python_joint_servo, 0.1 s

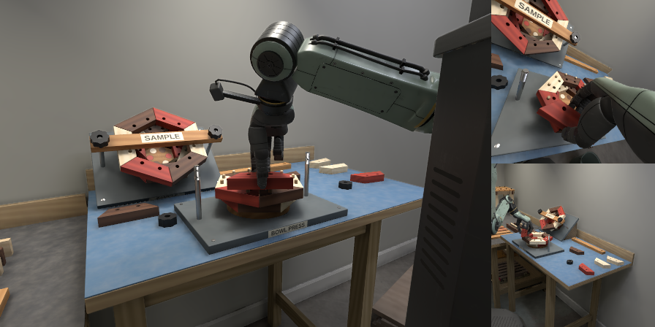R joints -87 -13 123 -37 -100 69, 213 314 127, 0 0 -100, 99 14 0, 38, tips 20 27 149, 31 84 150, 8 84 150, -13 52 67. Torso joints 765. Base. Camera -355 251 281, 96 17 -22, 17 -99 -1
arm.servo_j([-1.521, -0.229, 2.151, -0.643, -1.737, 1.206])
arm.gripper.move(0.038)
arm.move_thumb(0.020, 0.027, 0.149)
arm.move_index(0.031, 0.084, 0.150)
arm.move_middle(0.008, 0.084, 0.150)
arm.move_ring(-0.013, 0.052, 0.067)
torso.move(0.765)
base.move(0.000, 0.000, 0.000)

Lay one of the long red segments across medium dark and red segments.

arm.servo_j([-1.520, -0.231, 2.142, -0.641, -1.727, 1.213])
arm.gripper.move(0.023)
arm.move_thumb(0.024, 0.068, 0.135)
arm.move_index(0.029, 0.063, 0.144)
arm.move_middle(0.007, 0.064, 0.142)
